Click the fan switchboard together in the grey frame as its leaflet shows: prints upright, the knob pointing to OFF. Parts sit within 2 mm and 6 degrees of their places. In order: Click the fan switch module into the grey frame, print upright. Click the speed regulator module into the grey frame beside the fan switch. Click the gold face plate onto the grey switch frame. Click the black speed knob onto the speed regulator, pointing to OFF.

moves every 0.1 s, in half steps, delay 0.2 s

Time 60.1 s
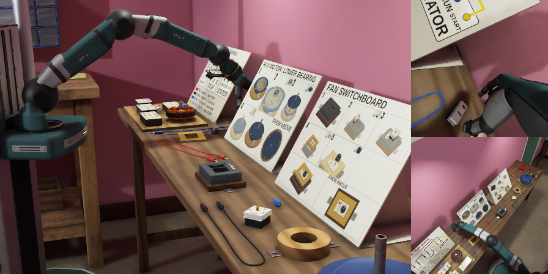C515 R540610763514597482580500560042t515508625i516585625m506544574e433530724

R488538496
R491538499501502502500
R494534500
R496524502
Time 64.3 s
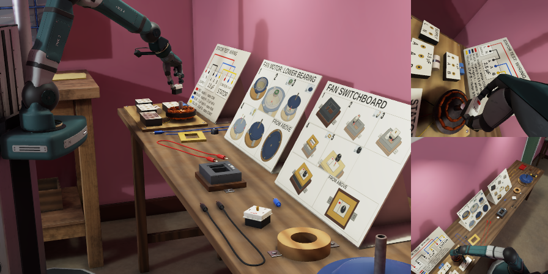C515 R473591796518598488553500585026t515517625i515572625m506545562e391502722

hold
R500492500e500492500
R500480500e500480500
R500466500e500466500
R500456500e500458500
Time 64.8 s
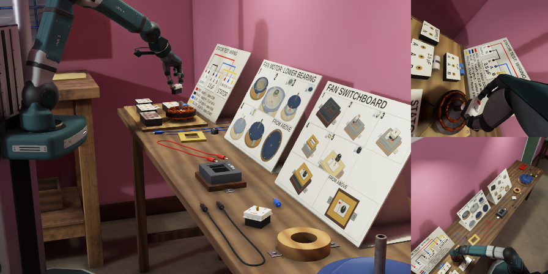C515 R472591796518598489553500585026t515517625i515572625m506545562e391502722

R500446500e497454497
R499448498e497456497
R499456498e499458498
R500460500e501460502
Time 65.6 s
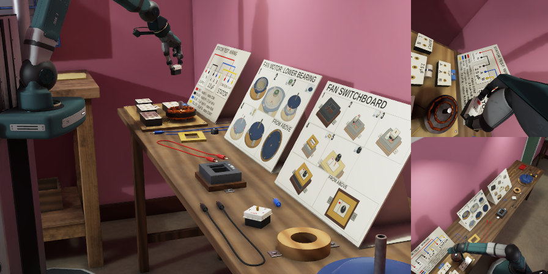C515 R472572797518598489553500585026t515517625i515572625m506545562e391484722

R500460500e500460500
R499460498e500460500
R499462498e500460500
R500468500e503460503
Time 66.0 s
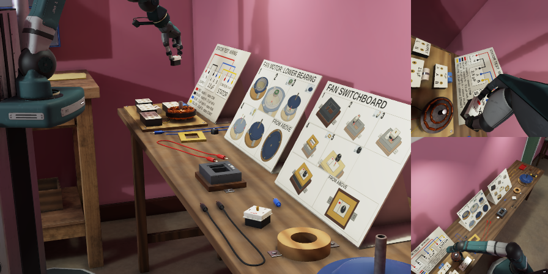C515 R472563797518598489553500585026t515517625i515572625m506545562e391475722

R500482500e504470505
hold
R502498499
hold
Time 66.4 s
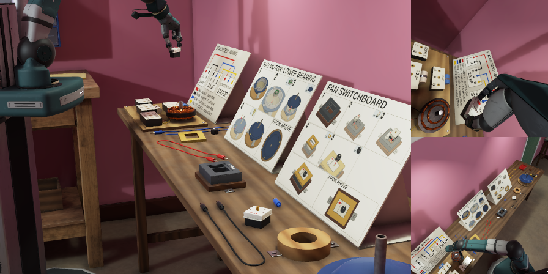C515 R472557797518598489553500585026t515517625i515572625m506545562e392467722

hold
hold
B500500498
B500500491
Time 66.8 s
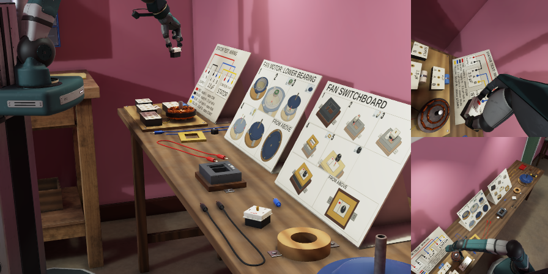C515 R472557796518598489553500585026t515517625i515572625m506545562e392467722

B500500480
B500500467
R501500497 B500500456
B500500446
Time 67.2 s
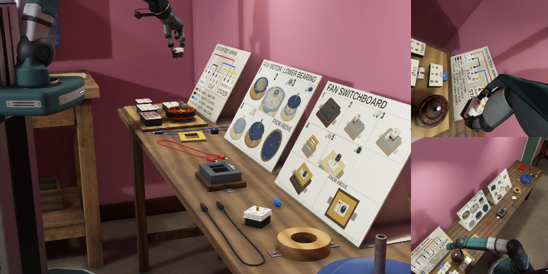C515 R476557792517598488556500583026t515517625i515572625m506545562e392467721

B501500438
R499498498500500500500 B501500431
B500500427
B500500424
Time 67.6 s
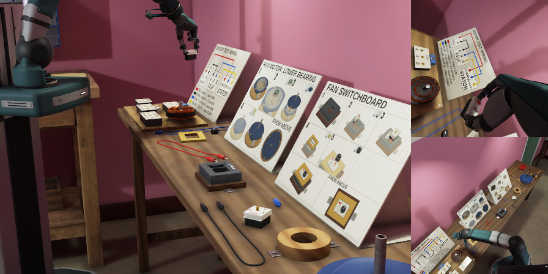C515 R489557770515598485569500572026t515517625i515572625m506545562e394467715

R500500500 B500500423
R501500499 B501500423
B501500427
B500500432
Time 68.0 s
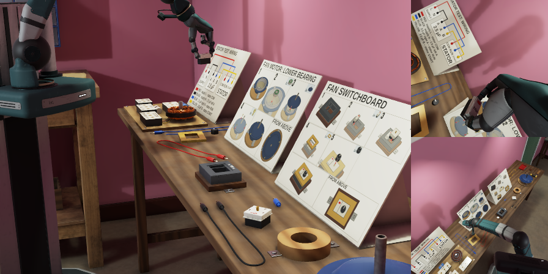C515 R501557737511598482584500554026t515517625i515572625m506545562e396467705

B500500438
B500500446
B500500456
R500500500 B500500467
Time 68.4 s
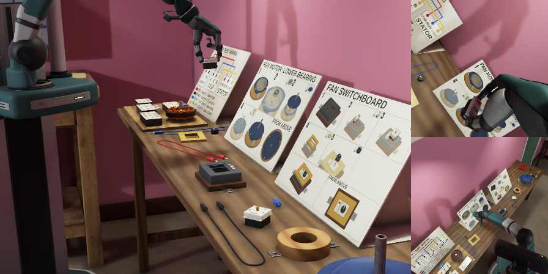C515 R504557707507598480593500536026t515517625i515572625m506545562e395467697

B501500479
B501500491
R501500503 B505500494
B515500488
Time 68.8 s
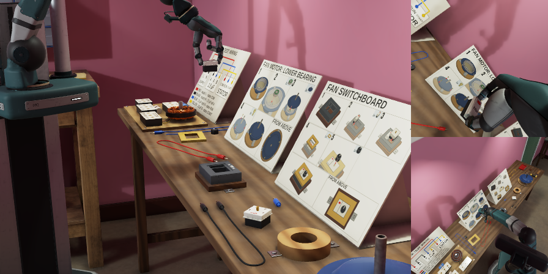C515 R504557694506598479596500528026t515517625i515572625m506545562e395467692

R501500498 B528500478
R504502491 B540499468
R502500495 B549498459
B556498454
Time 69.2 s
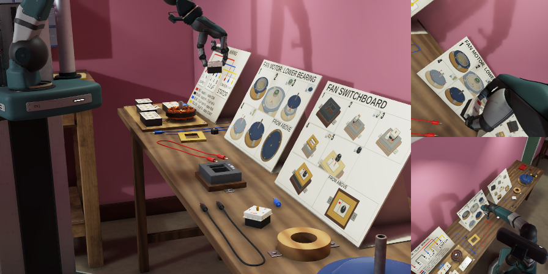C515 R509557681505598479597500524026t515517625i515572625m506545562e398467686

B561497451
R499500497 B565497447
Rt502514497 B565497447
B563497449
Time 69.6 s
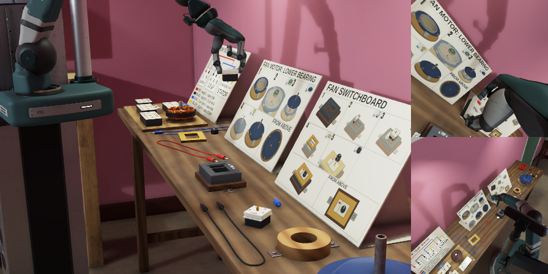C515 R519557638502598479600500509026t515517625i515572625m506545562e409467661

B558497453
B552498459
B544498466
B533499473
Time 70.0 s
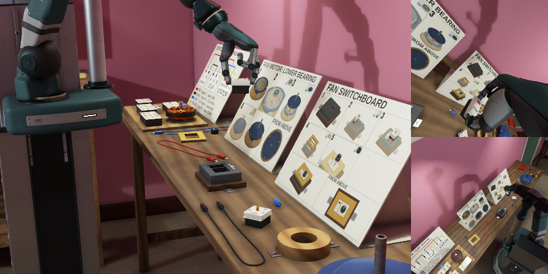C515 R522557592498598479600500494026t516517624i515572625m506545562e418467631

R500498504 B522499483
R500498506
hold
hold
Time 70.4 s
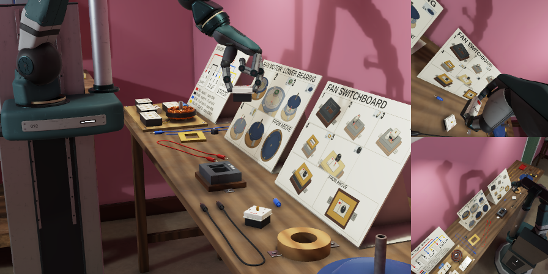C515 R522557570497598479599500487026t516517624i515572625m506545562e420467614

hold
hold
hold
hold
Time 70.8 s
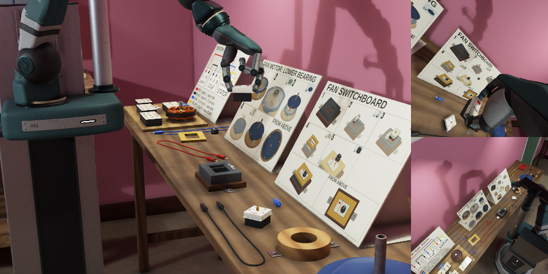C515 R522557571497598479599500487026t516517624i515572625m506545562e420467614

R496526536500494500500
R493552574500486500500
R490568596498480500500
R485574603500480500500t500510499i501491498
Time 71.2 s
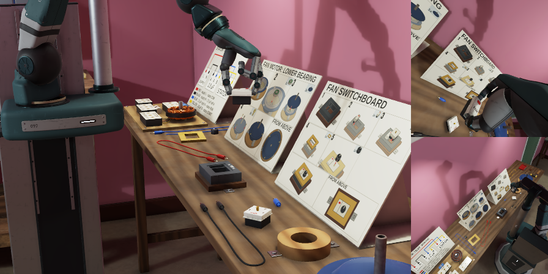C515 R521561576498598479600500490026t516517624i515571625m506545562e420467614

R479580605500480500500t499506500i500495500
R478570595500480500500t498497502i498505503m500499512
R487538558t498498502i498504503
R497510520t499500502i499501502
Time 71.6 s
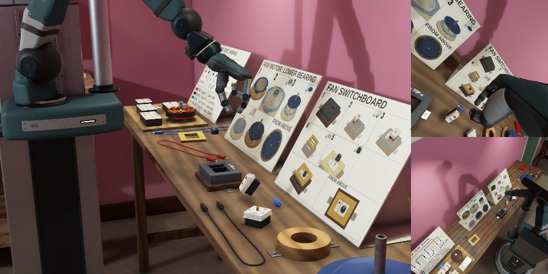C515 R518577597501598478600500506003t516533622i517556623m506545563e422467618

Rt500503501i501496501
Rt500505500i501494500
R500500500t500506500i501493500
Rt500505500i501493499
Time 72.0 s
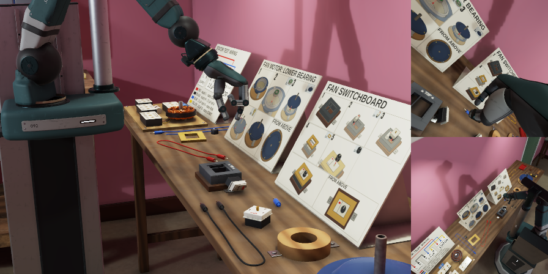C515 R517580602502598478600500509004t515532625i516558626m506544574e423468619

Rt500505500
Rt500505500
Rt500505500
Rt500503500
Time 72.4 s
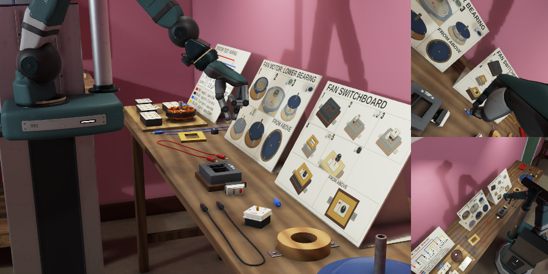C515 R517580601502598478600500509000t515537625i517551625m506544574e424468619

R507510516508506494500t500498500i499503501
R518526543521518487500t499485501i498516502
R523538565531526481500t500472500i499525501
R525544579539530480500t500472499i499528499
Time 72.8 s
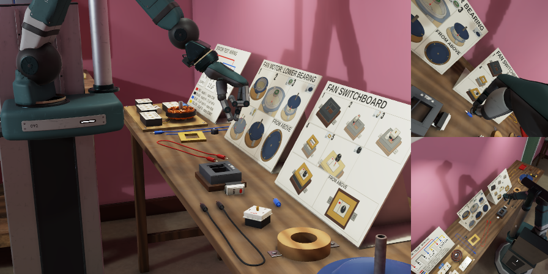C515 R518581604504598482600497505000t515538625i516554626m506544574e424468620

R520542585543530478500i500520497
R516540587545528478500
R510536589547526480500i500504499
R504532586549526482500
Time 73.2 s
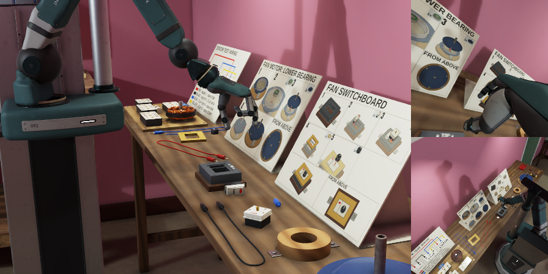C515 R523589619515599505598486483037t515511625i515582626m506544574e433472622

R498528584551524484500
R492526582551522486500
R487520575551520488500
R483516567548518490500
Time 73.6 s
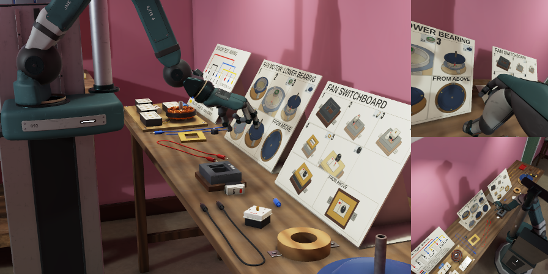C515 R525596641534586538589485456042t515508624i515586625m506544574e441477627

R481512557542514492500
R484510549536510494500
R489506534524506495500
R495504516510502498500
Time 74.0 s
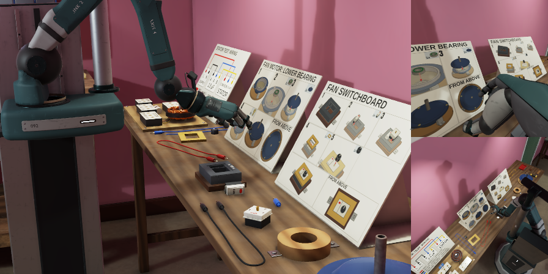C515 R522599655545567559582496443042t515508624i515586625m506544574e448482633

hold
hold
R500498500500500500500
B502500500
B507500500
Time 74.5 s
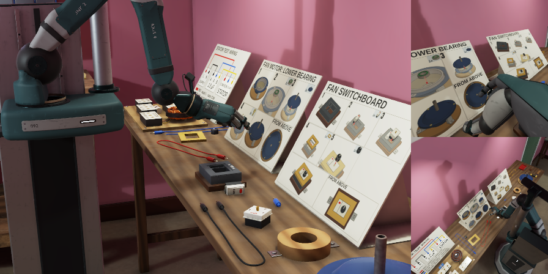C515 R521599658547561564581500441042t515508624i515586625m506544574e450485636

B514500501
B521500504
B527500506
B534501508
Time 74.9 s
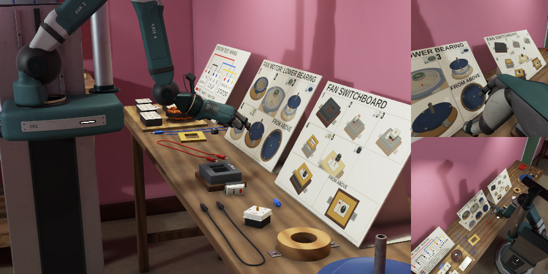C515 R522599654547562563580500440042t515508624i515586625m506544574e450484632

B540501509
B546501507
B551501506
B556502506
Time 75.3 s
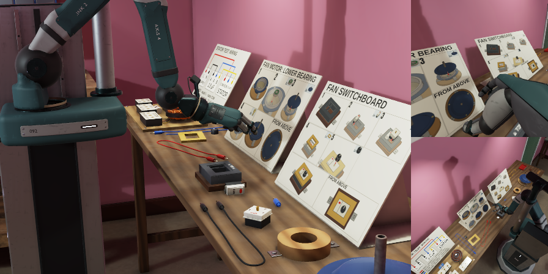C515 R526599640547562563580500440042t515508624i515586625m506544574e454484619

B560502505
B564502502
B567502501
B570501500
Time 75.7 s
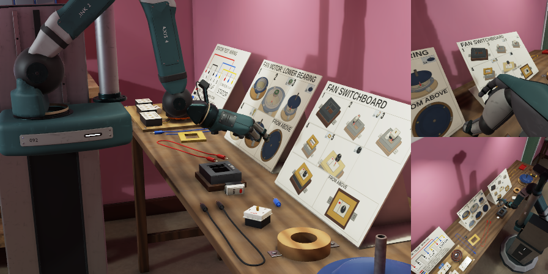C515 R532599618547562564581500441042t515508624i515586625m506544574e461484596

B571501498
B572501499
B572501499
B573501498
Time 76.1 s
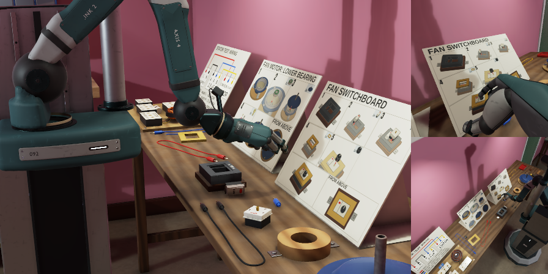C515 R540599590547561564581500441042t515508624i515586625m506544574e469484567

B572501498
B570501498
B567501498
B564501498
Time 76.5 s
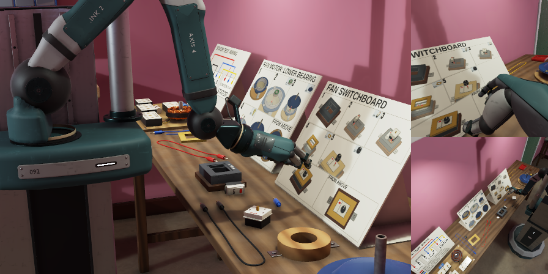C515 R549599560546561564581500441042t515508624i515586625m506544574e478484537

B561500498
B557500498
B552500499
B547500500
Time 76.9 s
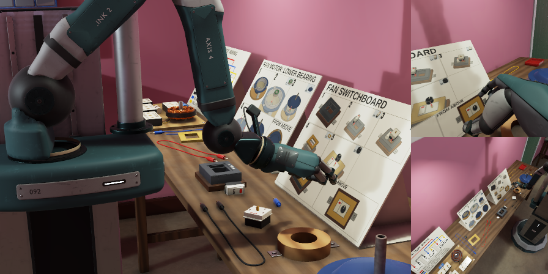C515 R557599532546561564581500441042t515508624i515586625m506544574e486484510

B542500500
B535500500
B529500500
B522500500
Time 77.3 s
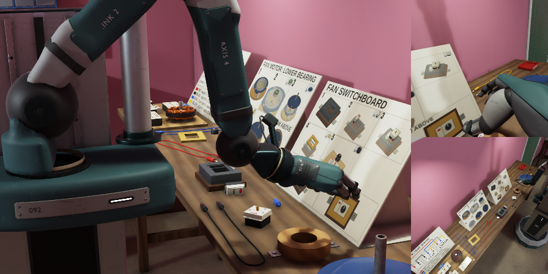C515 R563599512547561564581500441042t515508624i515586625m506544574e492484490

B515500500
B508500500
B503500503
B501500510
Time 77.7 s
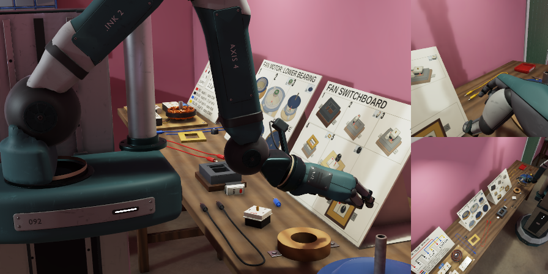C515 R566599502547561564581500441042t515508624i515586625m506544574e494484480

B502500522
R500500500 B503501534
R500500502 B504501544
B505501552
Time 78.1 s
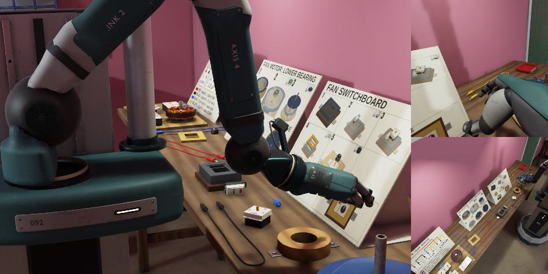C515 R565599504546561564582500442042t515508624i515586625m506544574e495484481

B506501560
R498500500 B507501567
B508501572
R499500502 B508501576
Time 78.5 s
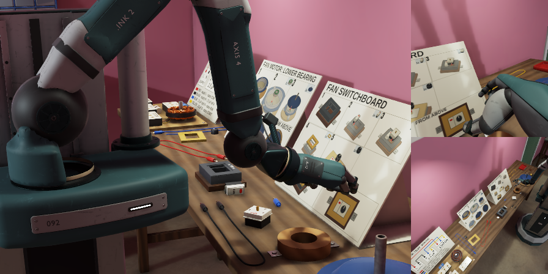C515 R561599523534561571590500457042t515508624i515586625m506544574e495485488

B508501578
B508501578
B507501576
B507501573
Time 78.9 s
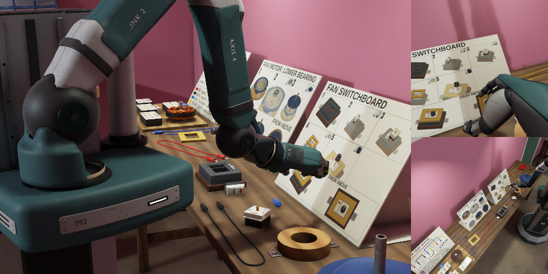C515 R550599548517561577598500479042t515508624i515586625m506544574e494485499

B507501568
B506501561
B505501553
R498500499 B504501545
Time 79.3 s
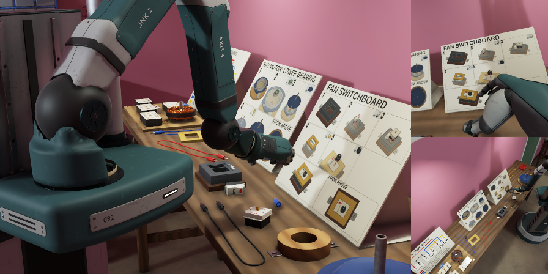C515 R534599569500561579600500501042t515508624i515586625m506544574e490485509

B503501535
R501500499 B502501524
B501501512
R501500499
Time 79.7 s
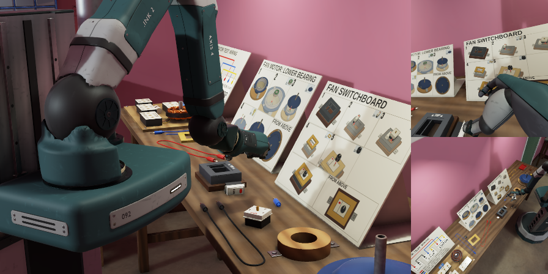C515 R522599580489561578599500514042t515508624i515586625m506544574e487485515

hold
hold
R500504500 B500500500
R502530496497500500500
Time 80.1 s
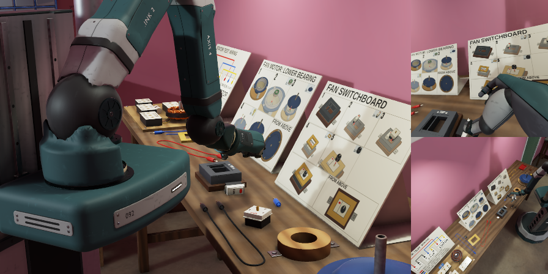C515 R521599582487561578599500516042t515508624i515586625m506544574e487485516

R505558490
R505566493
R502558496
R500534497500500500500
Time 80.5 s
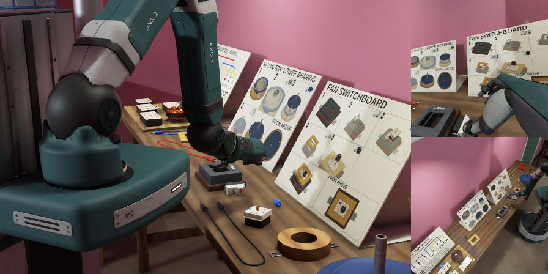C515 R521604581487562577599500516042t515508624i515586625m506544574e490489519

hold
hold
hold
R498508518499496499500
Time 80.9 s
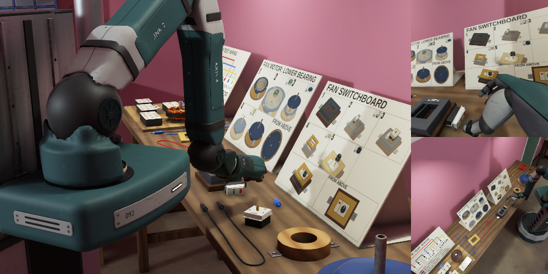C515 R521614580488563577599500516042t515508624i515586625m506544574e493496524

R492518536497494500500
R489524545497492500500
R489524542500492500500
R491530535500494500500
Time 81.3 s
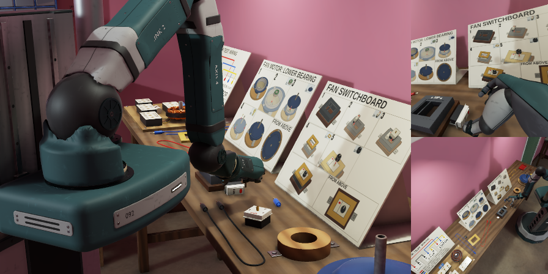C515 R520617585485564576598500519042t515508624i515586625m506544574e493498526

R493534528500496500500
R496532520500496500500
R497524511
R497512505
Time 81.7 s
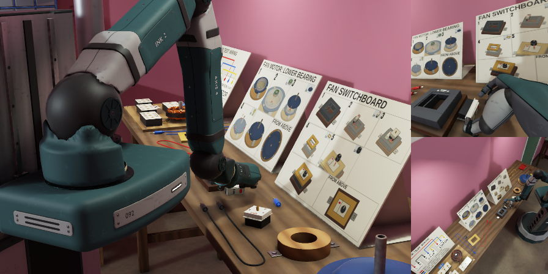C515 R518624593482564575597500523042t515508624i515586625m506544574e492505531

hold
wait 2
Rt500506500i500495500
hold
Rt500505500i500495500
